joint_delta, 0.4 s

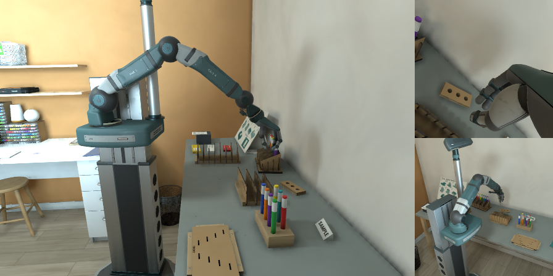R joints -94 50 80 12 -6, 0 690 209, 6 1 -100, -15 99 0, 14, tips 15 32 125, 21 61 125, 4 61 125. Torso joints 748. Base. Camera 1076 529 534, -96 -10 -26, -9 100 -2

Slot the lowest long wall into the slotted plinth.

R512589477434501499t500500500i501500500m500500500 B500500500
